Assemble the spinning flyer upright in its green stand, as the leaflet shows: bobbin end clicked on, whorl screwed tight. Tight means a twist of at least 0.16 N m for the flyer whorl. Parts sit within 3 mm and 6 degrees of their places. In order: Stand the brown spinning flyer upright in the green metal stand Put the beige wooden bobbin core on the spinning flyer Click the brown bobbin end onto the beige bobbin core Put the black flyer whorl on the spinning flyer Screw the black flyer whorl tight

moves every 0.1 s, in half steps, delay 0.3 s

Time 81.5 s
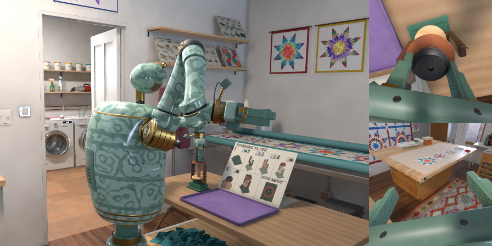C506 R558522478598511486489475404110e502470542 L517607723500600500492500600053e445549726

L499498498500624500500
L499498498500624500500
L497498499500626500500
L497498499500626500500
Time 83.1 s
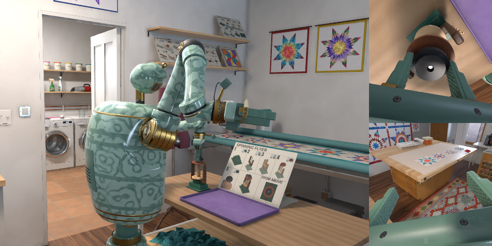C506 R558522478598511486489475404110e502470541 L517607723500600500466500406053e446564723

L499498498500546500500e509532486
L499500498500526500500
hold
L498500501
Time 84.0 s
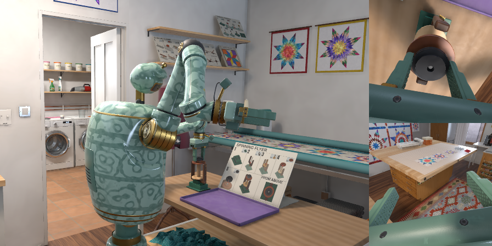C506 R558522478598511486489475404110e502470542 L518607723500600500426500432053e447570721

L500498500500486500500
L500498500500440500500
L500498500500398500500
L499498498500380500500e497482506
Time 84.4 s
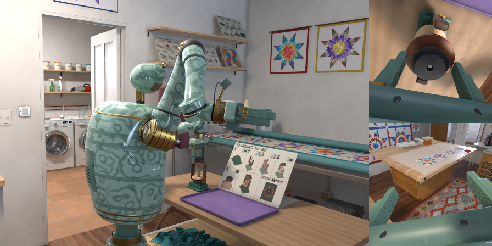C506 R558522478598511486489475404110e502470542 L517607723500600500426500432072e447570721

L499498498500378500500
L500498500500378500500
L500500500500376500500
L500500500499376498500
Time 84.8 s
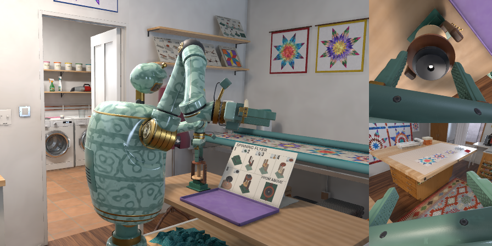C506 R558522478598511486489475404110e502470541 L518607723500600501478501402072e446567722

L498498501499376498500
L498498501498378501500
L499498498498376501500
L499498498500378500500
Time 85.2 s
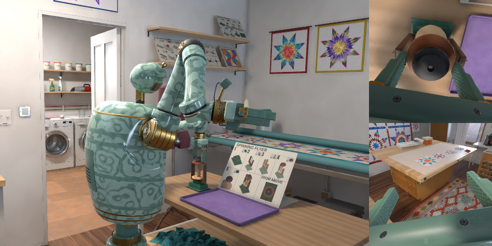C506 R558522478598511486489475404110e502470541 L518607723500600501563501422072e446562724

L500498500500378500500
L500500500500376500500
L500500500498376501500
L499498498498376501500
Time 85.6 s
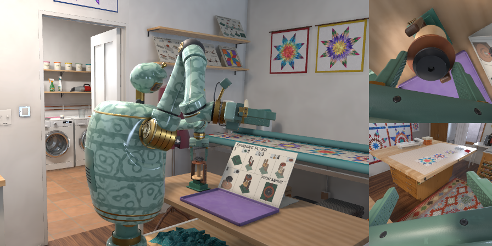C506 R558522478598511486489475404110e502470541 L517607723500600500600500499072e445558725

L499498498500378500500
L499498498500378500500
L500498500500376500500
L500500500498376501500
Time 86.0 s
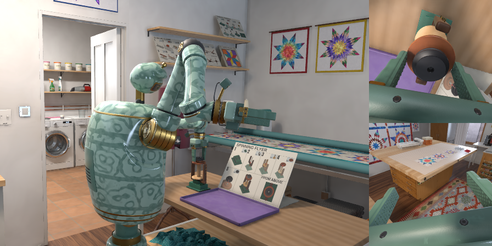C506 R558522478598511486489475404110e502470541 L517607723500600500563500578072e445555725

L500500500498378501500
L500498500500378500500
L498498501500376500500
L497498499499378498500
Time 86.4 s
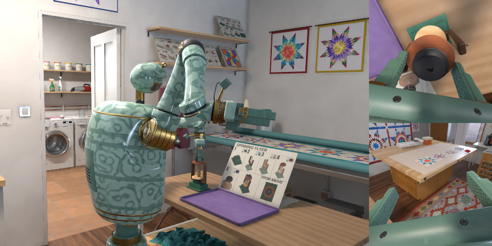C506 R558522478598511486489475404110e502470541 L517607723499600500479500598072e445551726

L499498498499376498500
L500500500498376501500
L500500500498376501500
L500500500500378500500
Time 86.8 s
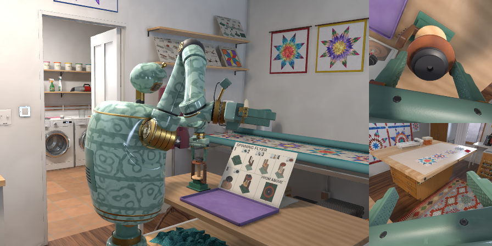C506 R558522478598511486489475404110e502470541 L517607723500600500411500545072e445548726

L499498498500392500477
L500498500500436500500
L500498500500478500500
L500500500500498500494
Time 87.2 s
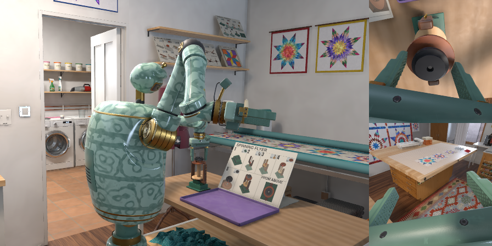C506 R558522478598511486489475404110e502470541 L517607723500600500409500459072e445544726

L500500500500516500500
L500500500500558500500
L498500501502596499500
L498500501501614497500
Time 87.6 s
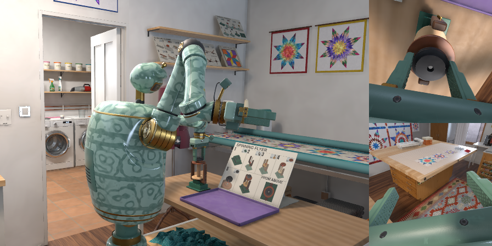C506 R558522478598511486489475404110e502470541 L518607723500600500424500435052e445543726

L498500501501618497500
L500500500502618499500
L502500499502618499500
L502500499500618500500
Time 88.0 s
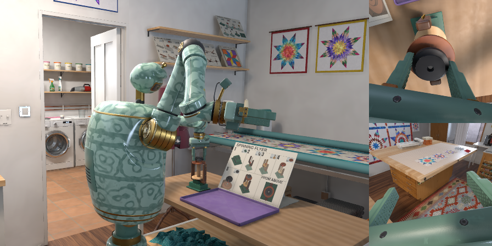C506 R558522478598511486489475404110e502470541 L517607723500600500403500476052e445546726

L500500500500618500500
L499500498499618498500
L499500498499618498500
L499500498500618500500
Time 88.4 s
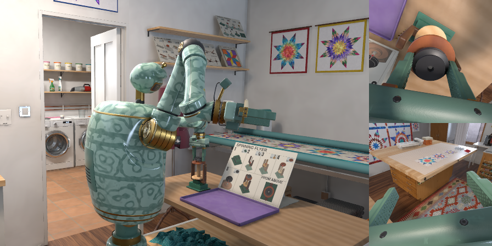C506 R558522478598511486489475404110e502470541 L517607723500600500425500566052e445549726

L499500498500618500500
L499500498500618500500
L499500498500620500500
L499500498500618500500
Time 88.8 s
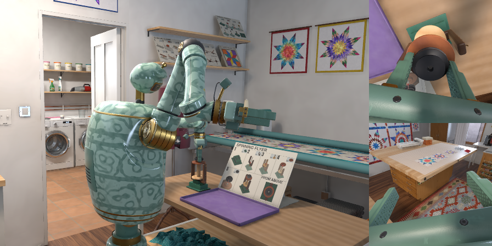C506 R558522478598511486489475404110e502470541 L517607723500600500500500600052e445553726

L499500498500618500500
L499500498500618500500
L498500501500618500500
L498500501500618500500
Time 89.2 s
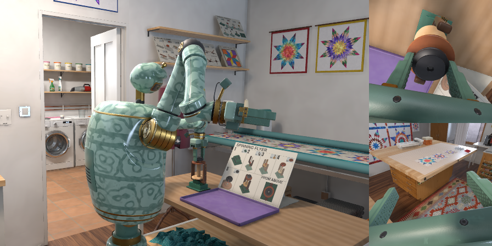C506 R558522478598511486489475404110e502470541 L517607723500600500568500573052e445556725

L498500501500616500500
L497500499501618502500
L499500498503618501500
L499500498500620500500
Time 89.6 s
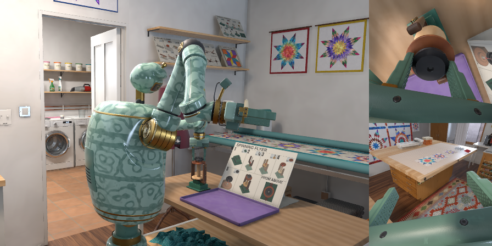C506 R558522478598511486489475404110e502470541 L518607723500600500599500486052e445560724

L498500501500618500500
L498500501500618500500
L500500500500618500500
L500500500500618500500
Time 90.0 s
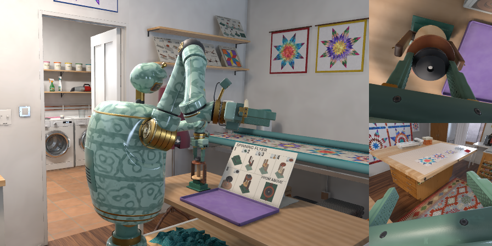C506 R558522478598511486489475404110e502470541 L518607723500600501564500423052e446563723

L500502500500604500500
L499500498500560500500
L499500498500522500500
hold
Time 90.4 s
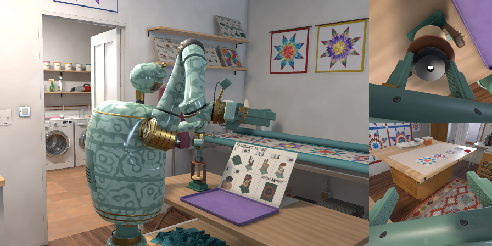C506 R558522478598511486489475404110e502470541 L517607723500600500473500404052e447567722

hold
L500500500499508498500
L500500500499516498500
L499500498500520500500
